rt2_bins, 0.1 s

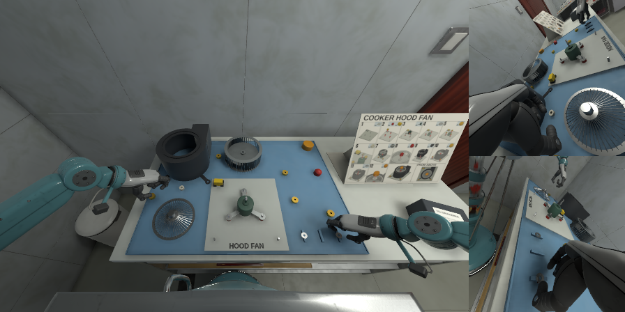R 285 -363 825, 0 0 -100, 54 84 0, 17, tips 17 25 106, 17 69 108, 6 43 74. L 398 273 903, 0 0 -100, -63 78 0, 16, tips 17 -25 107, 17 -69 108, 6 -44 74. Base. Head 0 49. Camera 132 0 1405, 66 0 -75, 0 -100 0

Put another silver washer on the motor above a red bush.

0 128 128 126 128 128 128 211 128 128 128 128 128 128 128 128 128 128 128 128 128 128 128 212 128 128 128 128 128 128 128 128 128 128 128 128 128 128
